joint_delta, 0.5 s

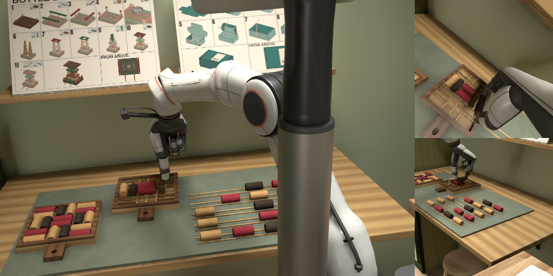R joints -17 24 79 -28 57 12, 727 192 91, -12 2 -99, 99 -6 -12, 29, tips 21 32 177, 21 100 178, 9 65 89, -14 61 79, -31 59 72. Torso joints 425. Base. Camera -401 340 629, 90 -23 -36, -27 -96 -6

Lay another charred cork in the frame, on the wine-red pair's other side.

R480539446435543583485t501511498i502489498m500500500r500500500l500499500 B500500500
